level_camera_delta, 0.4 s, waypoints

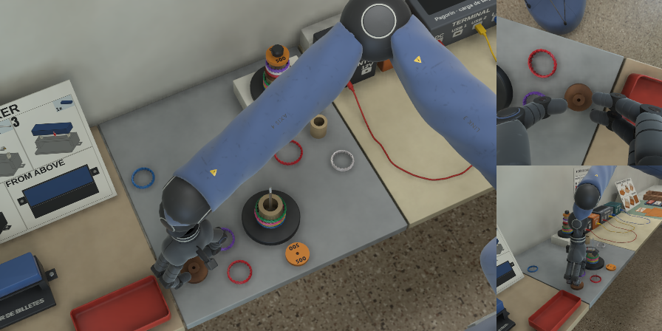R -168 1542 614, 0 100 0, -79 0 -61, 36, tips 0 -30 159, 15 29 160, -15 28 160. Base. Camera 1584, -3 88 48, 100 3 0

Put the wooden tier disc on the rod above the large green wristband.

R500507500500500500499t500500500i500500500m500500500 B500500500
